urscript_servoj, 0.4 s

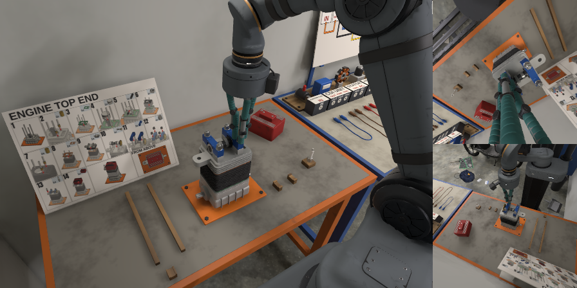R joints 72 -81 26 91 -21 75 160, 485 -98 240, 0 -1 -100, -12 99 -1, 11. Torso joints 789. Base. Camera 36 242 684, 65 -39 -65, -50 -87 2
servoj([1.2653, -1.4070, 0.4550, 1.5812, -0.3710, 1.3037, 2.7991])
rq_move(232)
set_torso([0.789])
set_base([0.000, 0.000, 0.0000])

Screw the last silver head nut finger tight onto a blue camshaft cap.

servoj([1.2658, -1.4098, 0.4562, 1.5794, -0.3712, 1.3046, 2.8460])
rq_move(255)
